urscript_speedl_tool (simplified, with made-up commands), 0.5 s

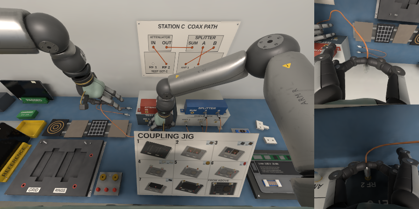R 33 612 361, -1 100 6, -100 0 -1, 0, tips 0 -9 130, 23 78 145, 0 7 132, -23 78 145. L -236 405 358, 0 99 17, -100 0 2, 0, tips 0 10 129, 23 -79 145, 0 -6 131, -23 -80 145. Base. Head 0 49. Camera 646, 0 75 66, 100 0 0

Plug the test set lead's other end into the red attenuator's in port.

right: speedl(in_tool([-0.011, 0.004, -0.022, 0.01, -0.10, 0.01]), a=5)
right: rq_move(255)
right: set_thumb([0.000, 0.001, -0.002])
right: set_index([0.000, 0.000, 0.000])
right: set_middle([0.000, -0.002, -0.001])
right: set_ring([0.000, 0.000, 0.000])
left: speedl(in_tool([0.000, 0.000, 0.000, 0.00, 0.00, 0.00]), a=5)
left: rq_move(255)
left: set_thumb([0.000, 0.000, 0.000])
left: set_index([0.000, 0.000, 0.000])
left: set_middle([0.000, 0.000, 0.000])
left: set_ring([0.000, 0.000, 0.000])
set_base([0.000, 0.000, 0.000])
set_head([0.00, 0.00])
